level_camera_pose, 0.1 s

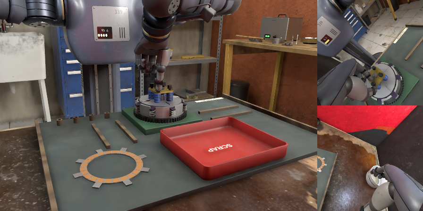R -342 -29 505, 0 100 0, 1 0 -100, 96, tips 15 -12 123, 21 106 124, 4 106 125, -13 107 122, -28 104 102. L 0 159 648, -1 100 0, 16 0 -99, 6, tips 15 -32 125, 15 -62 126, 7 -44 74, -10 -40 66, -21 -39 59. Camera 268, 1 31 95, 100 -2 0
R415493376500600500501500400096t500500500i500500500m500500500r500500500l500500500 L500540412499600500516500401006t500500500i500500500m500500500r500500500l500500500

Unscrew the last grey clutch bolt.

L500540412500600499474499404000t500494500i501507500m500500499r500500499
